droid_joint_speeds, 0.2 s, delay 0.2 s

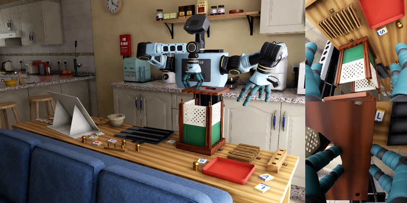R joints 110 7 -85 106 -70 92 10, 306 64 330, 0 -1 -100, 0 -100 1, 38, tips 19 -27 130, 19 27 130, -19 27 130, -19 -26 130. L joints 126 61 -128 68 125 -101 153, 472 424 321, -18 -29 -94, 86 -51 0, 112, tips 18 66 131, 19 -66 131, -19 -66 131, -19 66 131. Torso joints 718. Base. Camera 1666 658 556, -83 -53 -20, -53 85 -2

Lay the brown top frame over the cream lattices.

[0.00, 0.00, 0.01, 0.00, 0.00, -0.01, 0.00, 0.80, 0.000, 0.000, 0.000, 0.000, 0.000, 0.000, 0.000, 0.000, 0.000, 0.000, 0.000, 0.000, 0.00, 0.00, 0.00, -0.01, 0.00, 0.00, 0.00, 0.00, 0.000, 0.000, 0.000, 0.000, 0.000, 0.000, 0.000, 0.000, 0.000, 0.000, 0.000, 0.000, 0.000, 0.008, 0.000, -0.08]
